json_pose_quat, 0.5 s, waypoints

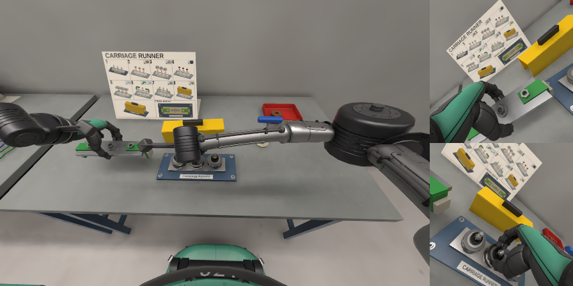R 427 77 871, 1 -1 -100, 100 1 1, 25, tips 15 26 125, 24 65 125, 6 66 125, -10 42 57, -22 41 52. L 427 347 920, 1 -1 -100, -100 -1 -1, 52, tips 16 -11 125, 24 -78 125, 6 -79 125, -10 -43 56, -22 -42 51. Base. Camera 140 2 1287, 65 2 -76, 2 -100 0
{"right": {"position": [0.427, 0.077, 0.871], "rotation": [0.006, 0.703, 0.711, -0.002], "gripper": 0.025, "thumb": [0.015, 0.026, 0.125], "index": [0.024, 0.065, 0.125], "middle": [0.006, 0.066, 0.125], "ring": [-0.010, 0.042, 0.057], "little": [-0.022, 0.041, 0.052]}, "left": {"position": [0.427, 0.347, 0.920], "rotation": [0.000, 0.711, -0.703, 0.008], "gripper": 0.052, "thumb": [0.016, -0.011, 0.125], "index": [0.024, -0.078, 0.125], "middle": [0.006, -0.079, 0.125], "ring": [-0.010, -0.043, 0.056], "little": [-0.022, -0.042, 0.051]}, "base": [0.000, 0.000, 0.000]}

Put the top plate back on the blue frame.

{"right": {"position": [0.427, 0.077, 0.872], "gripper": 0.039, "thumb": [0.015, 0.019, 0.125], "index": [0.024, 0.074, 0.125], "middle": [0.006, 0.074, 0.125], "ring": [-0.010, 0.040, 0.062], "little": [-0.022, 0.040, 0.055]}, "left": {"position": [0.427, 0.347, 0.922], "gripper": 0.037, "thumb": [0.018, -0.042, 0.119], "index": [0.023, -0.063, 0.123], "middle": [0.005, -0.065, 0.121], "ring": [-0.011, -0.043, 0.055], "little": [-0.022, -0.041, 0.051]}}
